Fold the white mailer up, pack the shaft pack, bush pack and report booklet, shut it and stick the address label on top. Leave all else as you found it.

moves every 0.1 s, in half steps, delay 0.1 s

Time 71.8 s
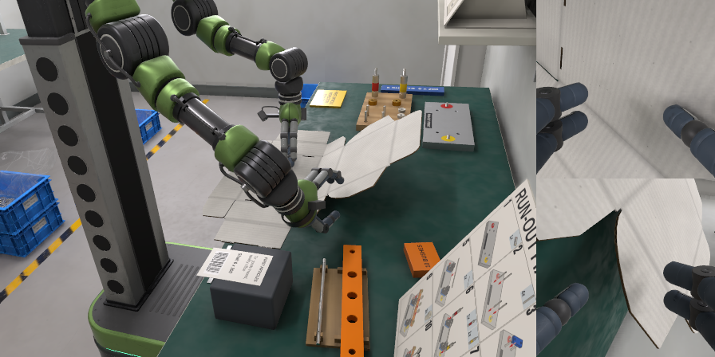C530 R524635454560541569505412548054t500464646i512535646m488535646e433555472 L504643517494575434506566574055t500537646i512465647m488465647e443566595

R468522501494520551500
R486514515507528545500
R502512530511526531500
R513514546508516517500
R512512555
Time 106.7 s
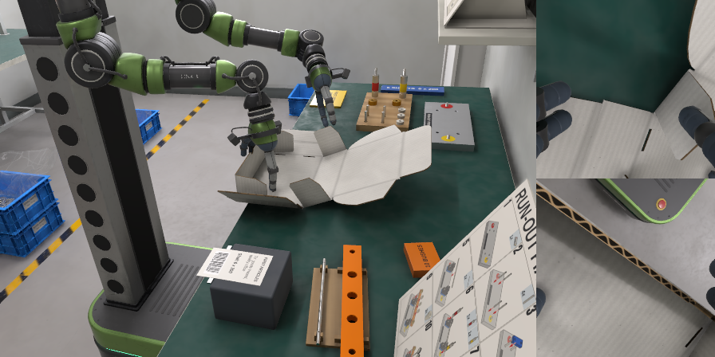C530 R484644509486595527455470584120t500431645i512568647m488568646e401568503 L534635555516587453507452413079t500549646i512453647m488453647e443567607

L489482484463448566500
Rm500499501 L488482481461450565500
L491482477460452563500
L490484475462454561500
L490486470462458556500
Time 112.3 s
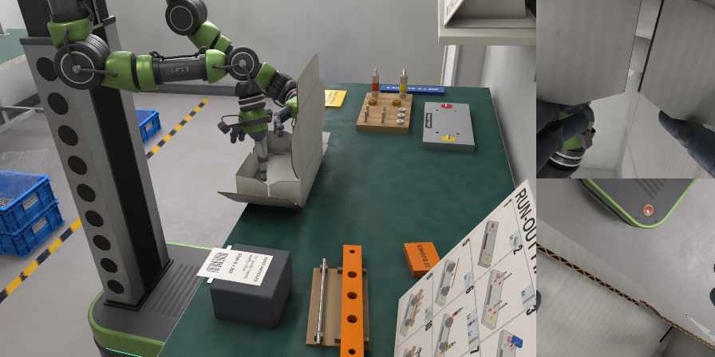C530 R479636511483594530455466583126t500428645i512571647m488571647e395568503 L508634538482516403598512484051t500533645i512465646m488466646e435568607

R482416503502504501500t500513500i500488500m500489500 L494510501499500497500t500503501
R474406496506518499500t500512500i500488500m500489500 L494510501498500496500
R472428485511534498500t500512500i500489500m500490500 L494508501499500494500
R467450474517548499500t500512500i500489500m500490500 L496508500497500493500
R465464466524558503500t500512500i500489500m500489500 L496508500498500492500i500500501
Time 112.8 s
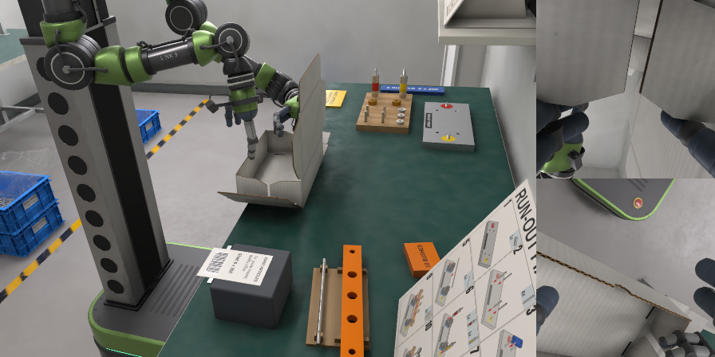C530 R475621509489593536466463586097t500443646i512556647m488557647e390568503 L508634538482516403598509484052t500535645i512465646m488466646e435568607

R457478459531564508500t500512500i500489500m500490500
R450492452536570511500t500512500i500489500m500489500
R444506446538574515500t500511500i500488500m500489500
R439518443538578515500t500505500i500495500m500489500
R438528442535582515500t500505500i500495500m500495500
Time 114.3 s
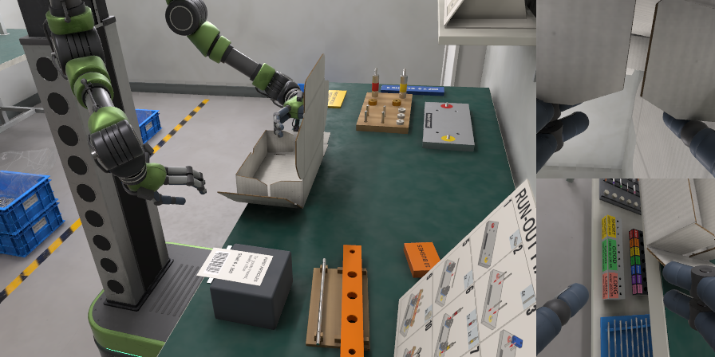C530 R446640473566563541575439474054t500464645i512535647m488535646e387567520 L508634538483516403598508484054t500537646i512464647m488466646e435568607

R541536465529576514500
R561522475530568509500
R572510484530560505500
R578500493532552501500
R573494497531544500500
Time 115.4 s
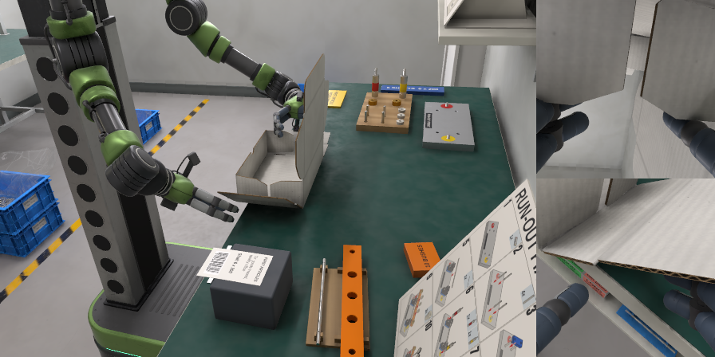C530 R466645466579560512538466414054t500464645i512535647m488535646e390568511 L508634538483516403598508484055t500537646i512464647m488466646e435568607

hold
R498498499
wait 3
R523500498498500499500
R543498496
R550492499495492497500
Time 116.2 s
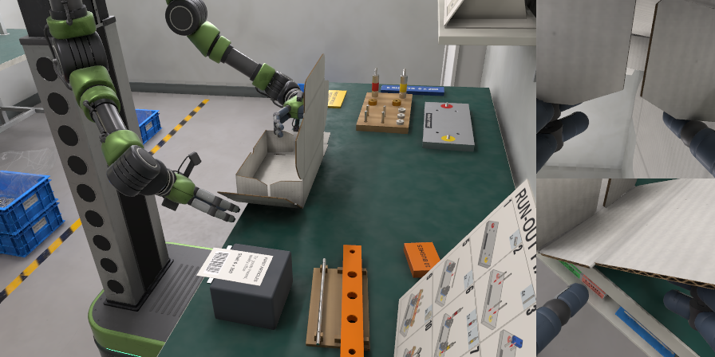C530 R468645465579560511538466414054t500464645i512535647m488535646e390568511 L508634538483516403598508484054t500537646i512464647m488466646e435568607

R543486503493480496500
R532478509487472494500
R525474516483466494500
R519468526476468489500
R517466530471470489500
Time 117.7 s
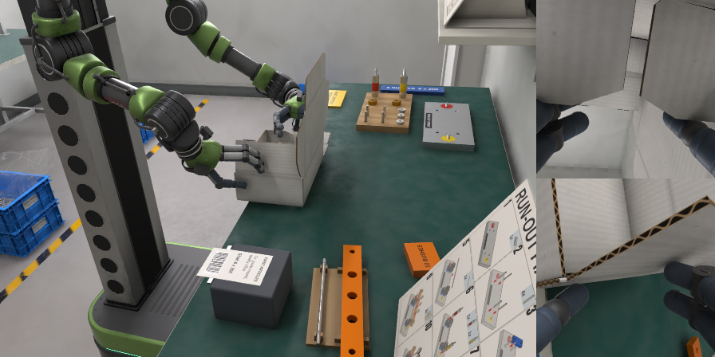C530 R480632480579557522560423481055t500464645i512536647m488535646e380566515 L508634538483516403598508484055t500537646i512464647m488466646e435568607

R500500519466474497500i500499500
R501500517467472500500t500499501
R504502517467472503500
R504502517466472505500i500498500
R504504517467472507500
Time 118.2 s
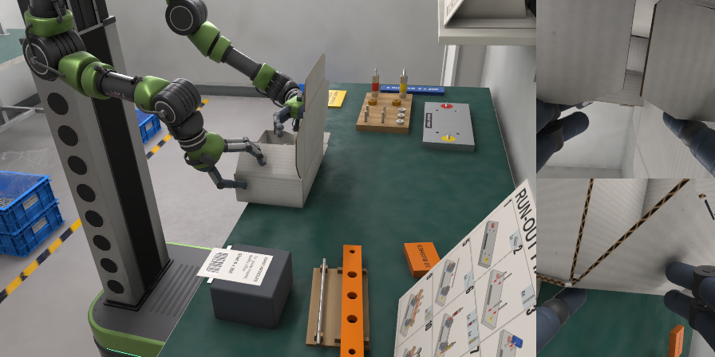C530 R480632483575562523560421514057t500462646i512537647m488535646e375566514 L508634538483516403598508484055t500537646i512464647m488466646e436568607

R504504517466472509500t500501500i500497500
R505506515468472510500t500503499m500498500
R505508515468472510500t500507499i500495500m500495500
R506510513466472512500t500508498i500494499m500494499
R506510513468472513500t500506499i500495500m500496500
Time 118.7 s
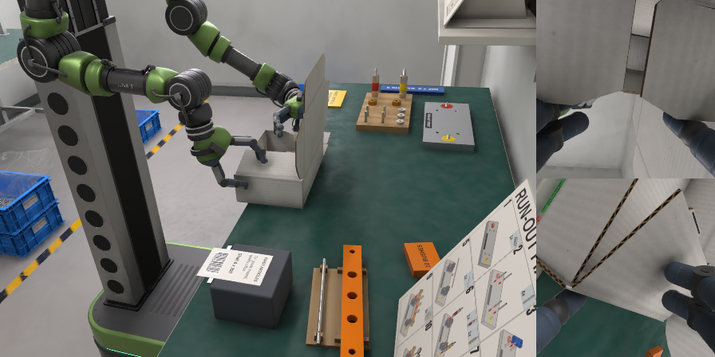C530 R481633486566572521558433546054t500463646i512536647m488533646e374566511 L508634538483516403598508484055t500537646i512464647m488466646e435568607

R506510513468472513500i500497500
R506510513468472513500t500502500i500498500m500501500
R504510512468472513500i500499500m500502500
R504512512470472514500t500501500
R504514512467476515500t500501500i500501500m500502500
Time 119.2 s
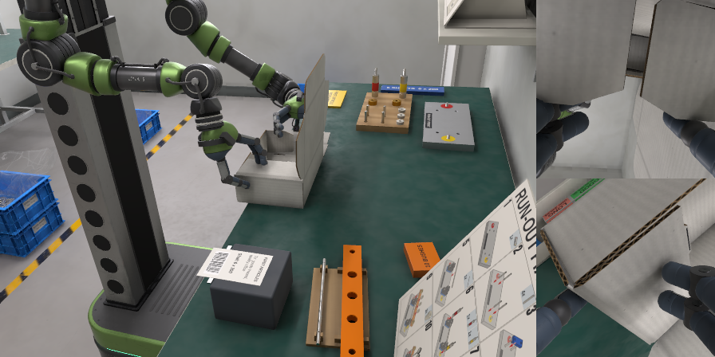C530 R481634488555582515551453572051t500464645i512534646m488531646e376566507 L508634538483516403598508484054t500537646i512464647m488466646e435568607

R507516511464482515500
R508518510463484517500t500501500
R507516507463484517500t500501500i500499500m500501500
R506516506467480519500
R503514507469478519500
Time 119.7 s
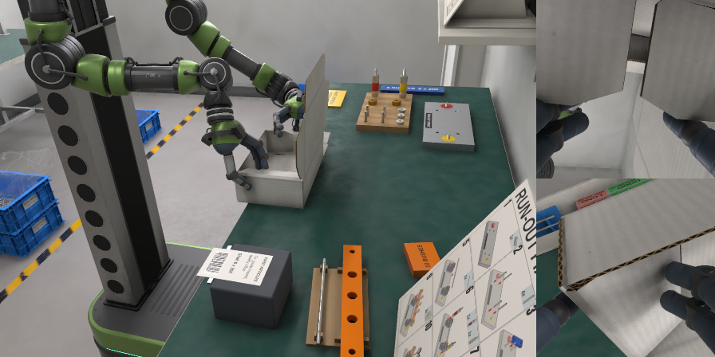C530 R482637489543590499543480588054t500463645i512536646m488533646e380567503 L508634538483516403598508484055t500537646i512464647m488466646e435568607

R501514506471476520500t500501500
R501514506471476520500
R505518503468482517500t500502500
R507520500466490516500t500503500i500498500
R509526489483496513500
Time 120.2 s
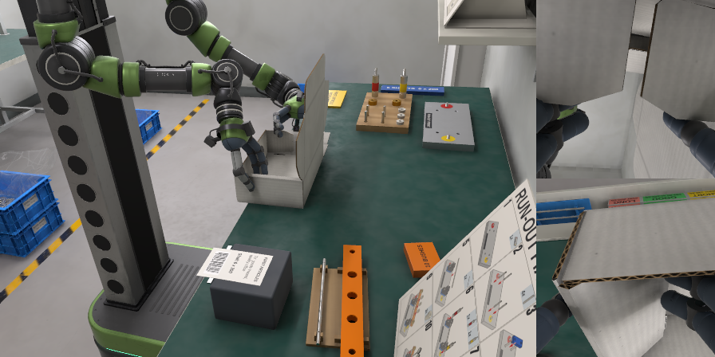C530 R482640490532593484529507596054t500462645i512535646m488533646e387568502 L508634538483516403598508484055t500537646i512464647m488466646e435568607

R511532476504500509500
R509538463522502507500t500501500
R508536460526504504500t500499500i500500501m500502500
R505524470519504503500
R502512485
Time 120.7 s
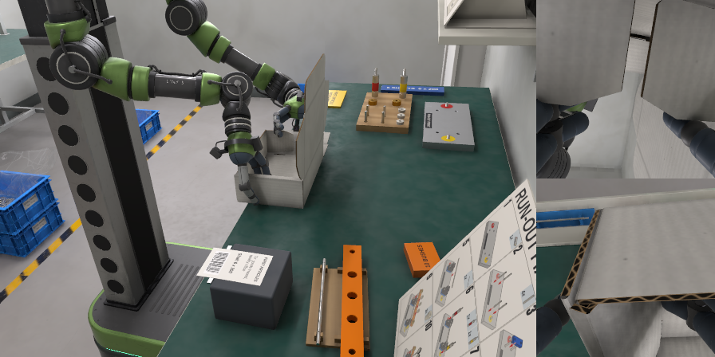C530 R484648484525596491529501596054t500464645i512537647m488534646e393568503 L508634538483516403598508484055t500537646i512463647m488466646e435568607

Ri500499500
R500502500500500500500
Ri500498499
hold
Rt500504500i500499499m500496500
Rt500505500i500499500
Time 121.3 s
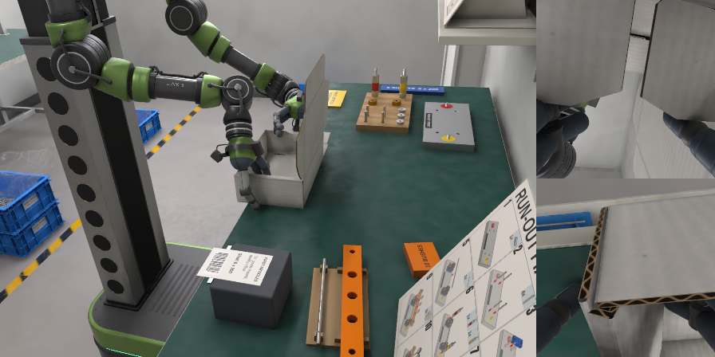C530 R485648484525596493529500596055t500464645i512537646m488535646e393568503 L508634538483516403598508484055t500537646i512463647m488466646e435568607

Ri500500501m500500501
Rt500505500
Rt500505500m500501500
Rt500505500
Rt500505500
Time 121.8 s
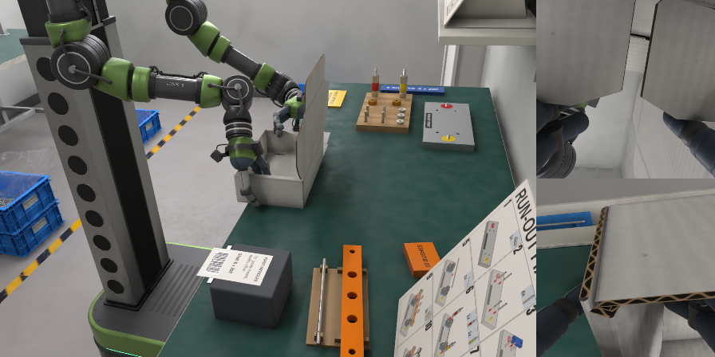C530 R485648484525596492529500596048t500471645i512537647m488535647e393568503 L508634538483516403598508484055t500537646i512463647m488466646e435568607

Rt500505500
Rt500505500
Rt500505500
Rt500505500
Rt500505500
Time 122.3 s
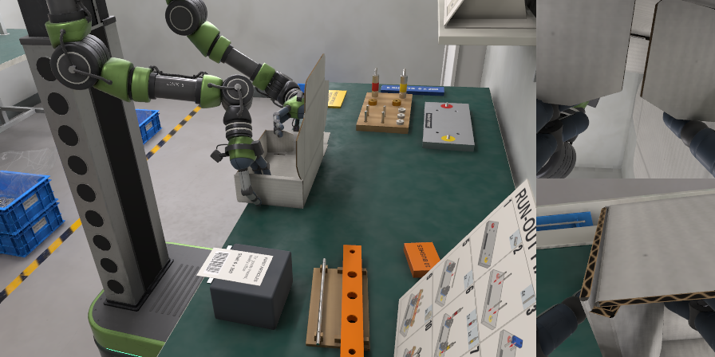C530 R485648484525596493529500596041t500478645i512537647m488535647e393568503 L508634538483516403598508484055t500537646i512463647m488466646e435568607

Rt500505500
Rt500505500
Rt500505500
Rt500505500
Rt500504499i500496500m500496500
Rt500513494i500487498m500488498
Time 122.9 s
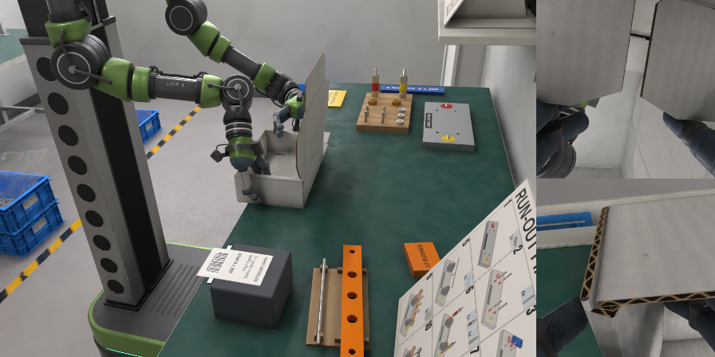C530 R485648483525596493529500596034t500485646i512537647m488535647e393568503 L508634538483516403598508484055t500537646i512463647m488466646e435568607

Rt500522487i500478495m500480495
Rt500524486i500477495m500479495
Rt500526486i500482496m500483496
Rt500524488i500491498m500490498
Rt500523489i500495500m500493499
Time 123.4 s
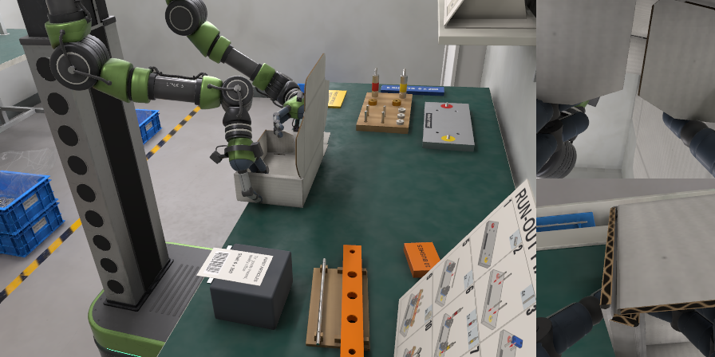C530 R484648482525597492529500596008t500493642i512518643m488518643e393568503 L508634537483516403598508484055t500536646i512463647m488466646e435568607

R504498509i500495500m500493499
Rt500521489
Rt500521488m500492498
hold
Rm500492497
R504498509
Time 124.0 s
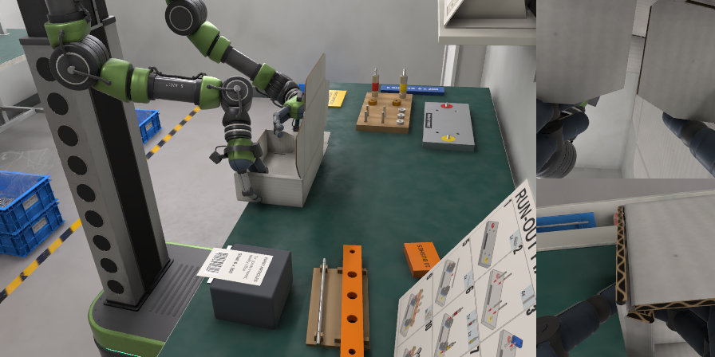C530 R484648482525597492529500596004t500496643i512517644m488517644e393568503 L508634538483516403598508484055t500536646i512463647m488466646e435568607

hold
R503500507
hold
R503500507
R502498504i500494498
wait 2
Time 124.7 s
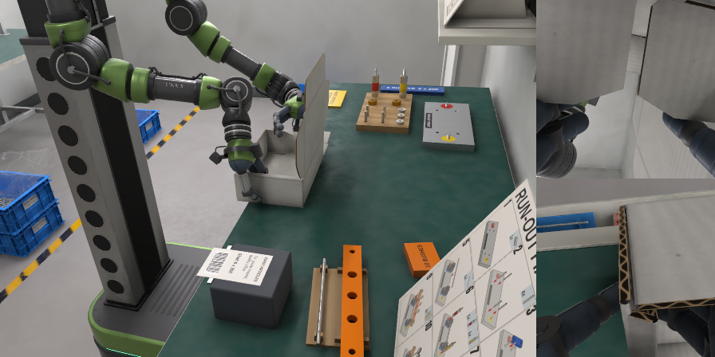C530 R484648482525597492529500596004t500496642i512518644m488517644e393568503 L508634538483516403598508484055t500536646i512463647m488466646e435568607

Rm500490496
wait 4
R502498504
R501498503
R502500501
R502500501t500521488i500490497m500487495
hold
hold
hold
L494480498
L492452495499502494500
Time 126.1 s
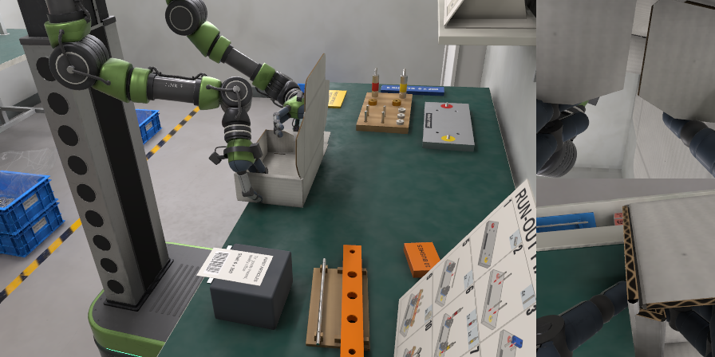C530 R484648481525597492529500596003t500498643i512519644m488519644e393568503 L508634538483516403598508484055t500536646i512463647m488466646e435568607

R501498503 L479440484497508482500
Rt500515492i500493499m500489497 L469448474501518465500m500499501
Rt500512494i500495500m500491498 L462470455507528452500
Rm500491497 L470488450511530453500
Ri500494499m500490497 L484496466508520469500
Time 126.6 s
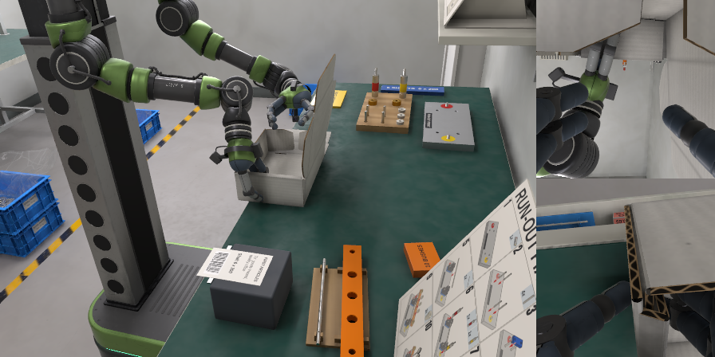C530 R484648482525596493529500596004t500499643i512520645m488520645e393568503 L503625534477521405596491475054t500536646i512465647m488465647e428568608

Rt500514493i500492498m500488496
hold
hold
L493498489505506492500
R497498501 L492500476509512482500
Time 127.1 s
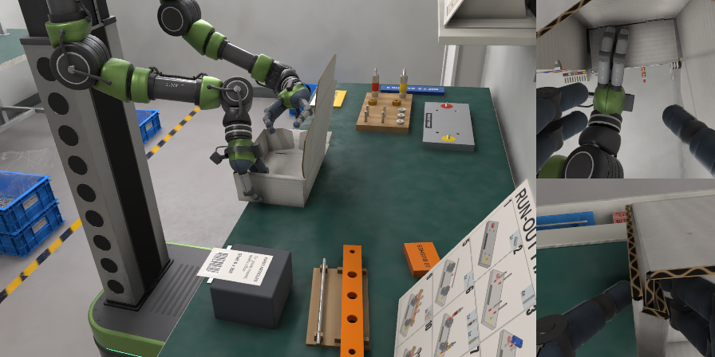C530 R484648482525596492529500596004t500499644i512520645m488520645e393568503 L501625529472528408592480466054t500536646i512465647m488464647e429568608

L490500463512518477500
L491502461513520475500
L490500463513520475500
R497498501 L487502461515520472500
R497498501500500500500 L478498446520524458500
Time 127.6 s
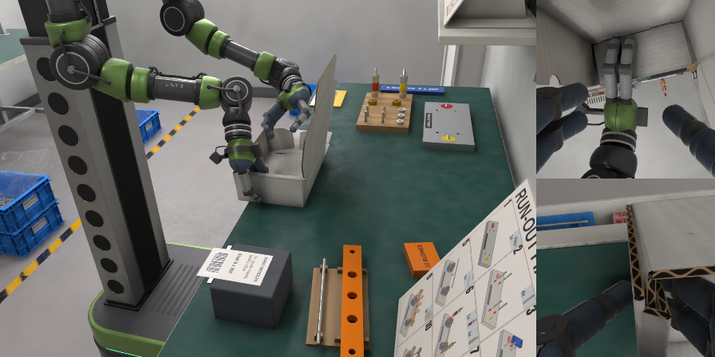C530 R484648482525596492529500596004t500499644i512520645m488520645e393568503 L499625522466542416581468451054t500536646i512465647m488464647e433568606

L469496426522530443500
R497498501 L465494421522534431500
R496500500500498500500 L470492424521536426500
L482490434523536427500
L494492442525536431500
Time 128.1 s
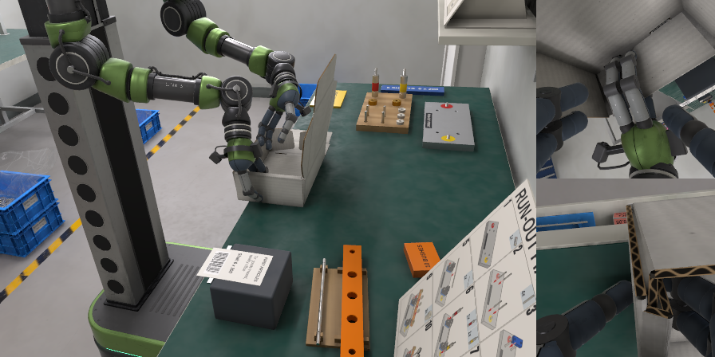C530 R484648482525597493528500596004t500499644i512520645m488520645e393568503 L494625508472567431552450431054t500536646i512465647m488464647e433568605

R497498501 L505498451525536438500
L511504457524536447500
L510512461521534456500
L508518465515530465500
L500530467509520478500
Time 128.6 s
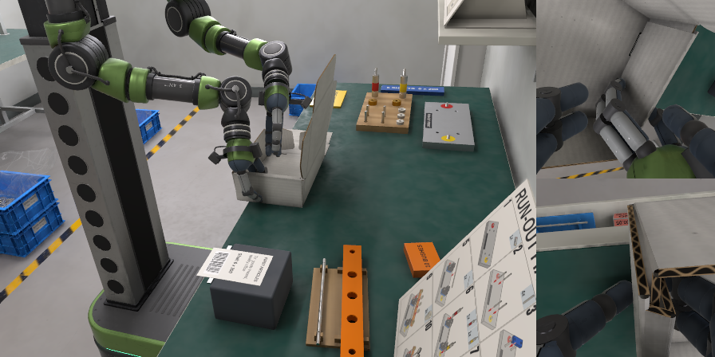C530 R484648482525597493528500596004t500499644i512520645m488520645e392568503 L495626497492586450506451413054t500536646i512465647m488464647e438567599

L494536468505510489500
L492528479
hold
hold
hold
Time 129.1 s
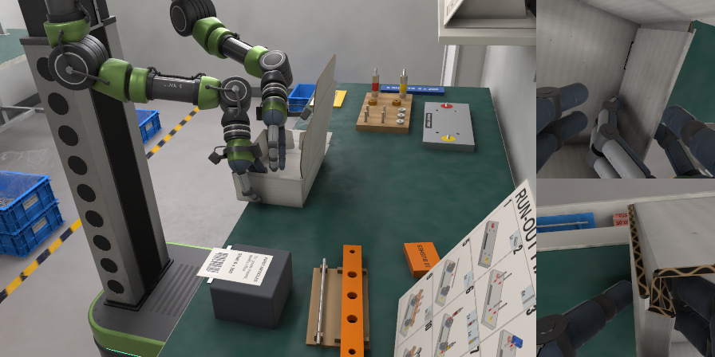C530 R484648482525597493528500596004t500499643i512520645m488520645e392568503 L495632491496589455493455411054t500536646i512465647m488465647e442566593

hold
hold
hold
R498498503 L496498502
L495496504
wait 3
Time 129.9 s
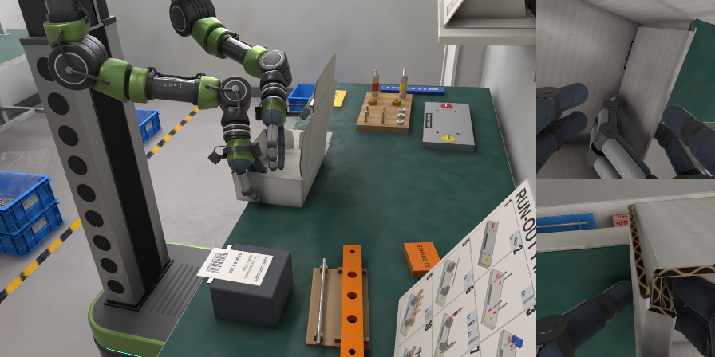C530 R483648482525597493528500596004t500499644i512520645m488520645e392568503 L494632491496589455493455411054t500536646i512465647m488464647e441566594

L500502500
L504510500500502500500
L509520501500504500500
L509524501500504500500
L505524503
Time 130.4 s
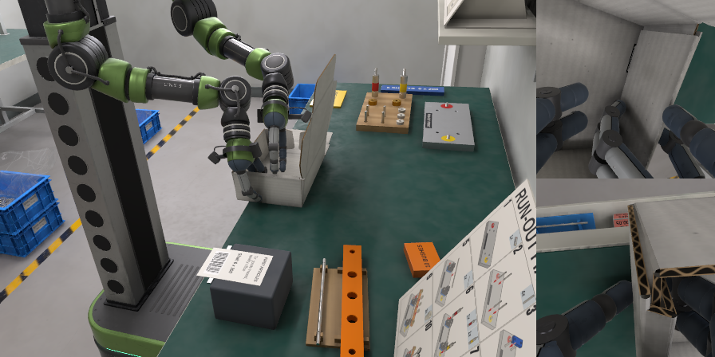C530 R483648482525597493528500596004t500499644i512520645m488520645e392568503 L496634491496589455492455411054t500536646i512465647m488464647e443566593

Ri500490498m500487496 L501522506500502500500
Rt500517491i500488497m500485495 L500528504
Rt500519489i500486496m500483494 L500534504
Rt500522486i500485495m500482493 L500536504
Rt500523485 L500534504t500493501
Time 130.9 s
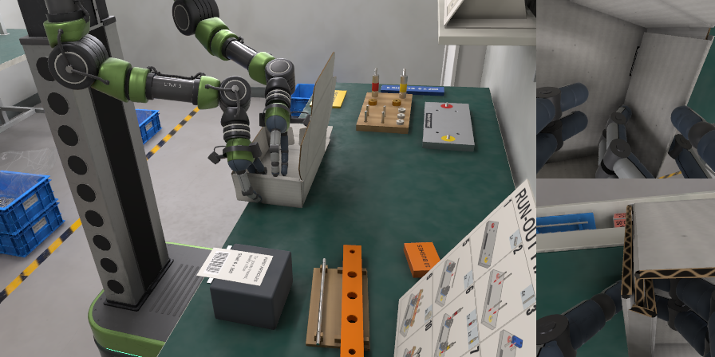C530 R483648482525597493528500596003t500498644i512519645m488518645e392568503 L496637492495588452490452413062t500544645i512465647m488465647e445565591

L501530503t500489501
Lt500485501
Lt500481500
Lt500479500
Lt500477500
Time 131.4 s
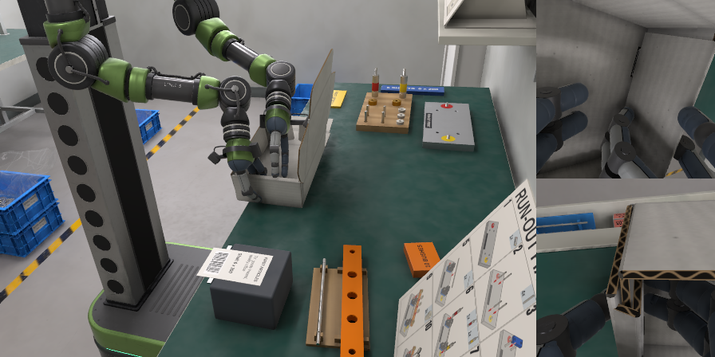C530 R483648482525597493528500596003t500498644i512519645m488518645e392568503 L496637492495587450489450414065t500547645i512465647m488464647e445565591

Lt500476499
Lt500475499
Lt500475498
Lt500475498
Lt500475497
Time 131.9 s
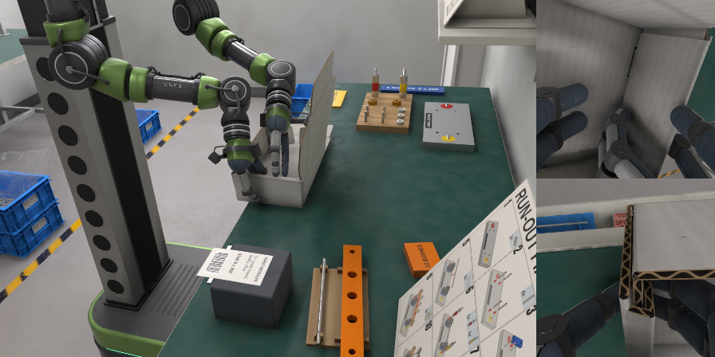C530 R483648482525596493528500596003t500498644i512519645m488518645e393568503 L496636492495586450489449414060t500541646i512465647m488464647e445565591

L498536503t500475497
L498540503t500477497
L498542503t500477497
L497544505
hold
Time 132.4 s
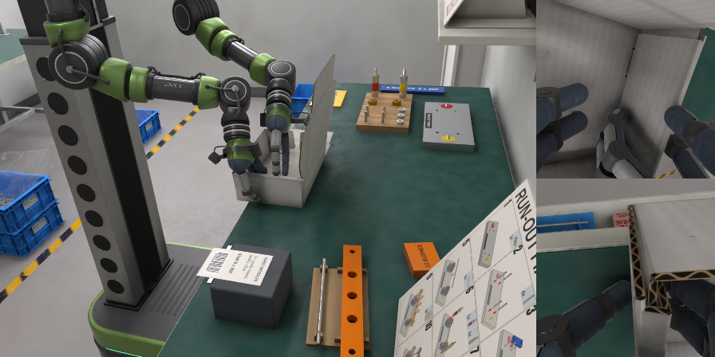C530 R483648482525596492528500596003t500499644i512520646m488519646e393568503 L496636491495586449489449415055t500537645i512465647m488464647e445565591

hold
Lt500477497
hold
L497546505
L497548505
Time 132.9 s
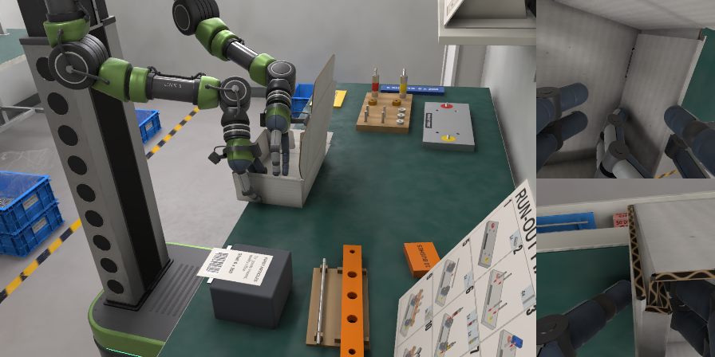C530 R483648482525596492528500596003t500499644i512520646m488519646e393568503 L496636491495586448489448415055t500537645i512465647m488464647e445565591

L497550505
hold
L497550505t500476498
hold
hold
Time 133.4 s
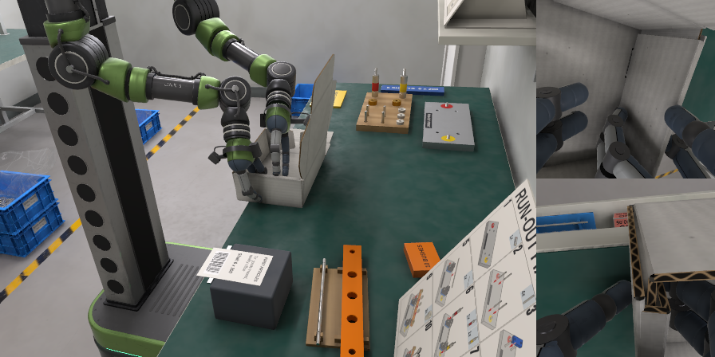C530 R483648482525596492528500596003t500499644i512520646m488519646e393568503 L496636491495585448489447416056t500538645i512465647m488464647e445565591

Lt500475497
hold
Rt500511494i500492498m500490497 L496550502
R498496499t500499500i500499500m500499500
R498494499t500498500i500502500m500501500
R498494499t500498500i500503500m500503500
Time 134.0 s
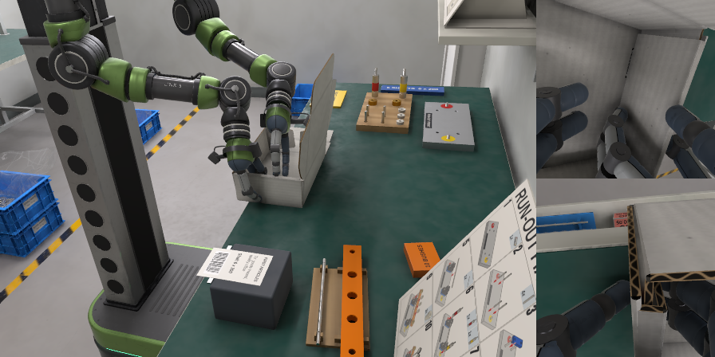C530 R483648482525596492528500596005t500498644i512520646m488519646e393568503 L496637491495585447489447416057t500538646i512465647m488464647e445565591

Rt500497499i500504499m500504499
R502498497t500488500i500508500m500508500
R504486498t500474500i500516500m500516500 Lt500474497
R504466498t500473501i500516501m500516501 Lt500474496
R502448497i500511501m500510501 L497536505t500473496
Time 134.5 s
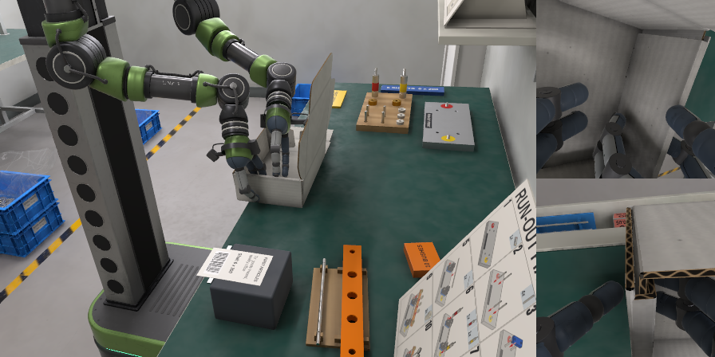C530 R483646482525596493528500596025t500485645i512528646m488527646e392568503 L496637491495585448490447416057t500539646i512465647m488464647e446565591

R502438497i500503500m500502500 L497516505
R502436497i500497500m500497500 L497496505
R501436498i500495500m500496500 L497478505
R500446500 L500460519
L508432529t500510502
